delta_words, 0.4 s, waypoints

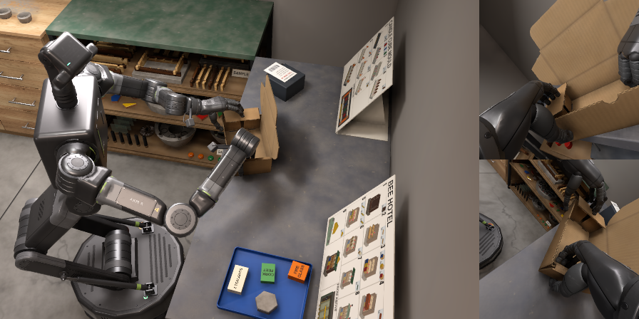R -18 1224 1043, 1 99 -14, -5 14 99, 38, tips 15 22 124, 21 75 125, 4 77 125, -12 77 122, -28 75 109. L -54 1188 1242, 51 86 8, -82 51 -27, 79, tips 14 -1 124, 21 -94 125, 4 -96 125, -12 -88 122, -26 -84 111. Base. Camera 1250, -1 75 66, 100 2 0

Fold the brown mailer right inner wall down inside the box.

R right 2 down 4 near 5 tipaway 0 close 9t500504499i500496499m500496499r500499500l500496500 L down 6 near 1 tipleft 1 close 15t501498500i500504500m500506500r500501500l499497498 B500500500
